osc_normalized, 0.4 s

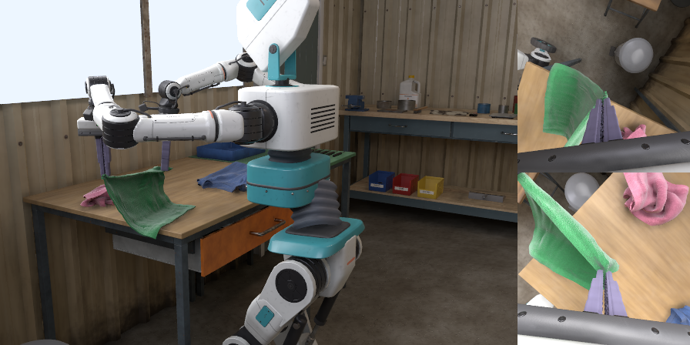R 480 73 947, 9 5 -99, 58 -81 1, 5. L 514 301 969, 6 -8 -99, 81 58 1, 2. Base. Camera -670 1351 1303, 51 -83 -22, -85 -52 0

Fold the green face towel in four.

[-0.016, -0.016, -0.084, -0.013, 0.039, 0.176, 1.00, -0.203, -0.020, -0.149, 0.031, 0.028, 0.187, 1.00, 0.000, 0.000, 0.000]
